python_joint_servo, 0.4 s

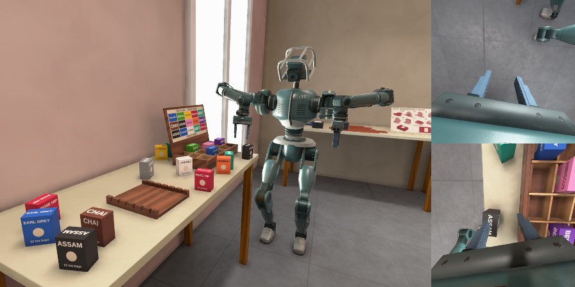R joints 116 50 -119 114 -88 68 44, 460 -209 135, 21 4 -98, 30 -95 3, 60. L joints 112 59 -111 104 -80 84 -52, 450 297 152, 1 -1 -100, -100 8 -1, 51. Torso joints 348. Base. Camera 1764 329 405, -86 -47 -22, -48 88 2
right.servo_j([2.025, 0.873, -2.077, 1.988, -1.536, 1.183, 0.762])
right.gripper.move(0.060)
left.servo_j([1.956, 1.037, -1.944, 1.822, -1.392, 1.475, -0.912])
left.gripper.move(0.051)
torso.move(0.348)
base.move(0.000, 0.000, 0.000)

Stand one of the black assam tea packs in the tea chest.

right.servo_j([2.018, 0.798, -2.089, 2.107, -1.647, 1.171, 1.265])
left.servo_j([1.955, 1.038, -1.944, 1.824, -1.393, 1.474, -0.911])
